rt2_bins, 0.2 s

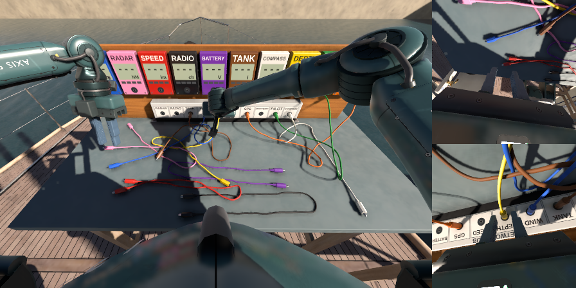R 641 -11 64, 71 -1 -70, 1 100 0, 31. L 417 294 138, -33 4 -94, -13 -99 0, 31. Base. Head 0 46. Camera 110 0 440, 70 0 -72, 0 -100 0

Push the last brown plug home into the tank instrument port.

0 113 120 150 129 135 116 184 144 105 117 127 130 120 184 128 128 128 128 128
